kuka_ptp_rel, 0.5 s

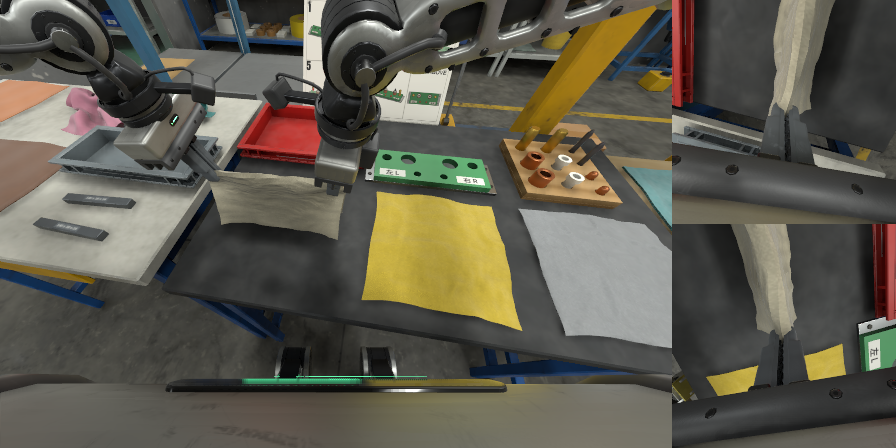R joints 116 18 -107 114 -82 67 12, 376 4 938, 20 11 -97, 97 -17 18, 2. L joints 122 60 -119 119 -78 69 -46, 409 215 937, 15 -17 -97, -97 16 -18, 2. Torso joints 342. Base. Head 0 55. Camera 112 0 1204, 57 0 -82, 0 -100 0

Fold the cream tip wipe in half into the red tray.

R: PTP_REL {A1 5.33, A2 0.34, A3 2.22, A4 -3.86, A5 -1.38, A6 3.96, A7 -3.66}
R: GRIP(1.3)
L: PTP_REL {A1 3.26, A2 -1.20, A3 4.35, A4 -4.23, A5 -0.40, A6 -0.25, A7 -1.85}
L: GRIP(0.2)
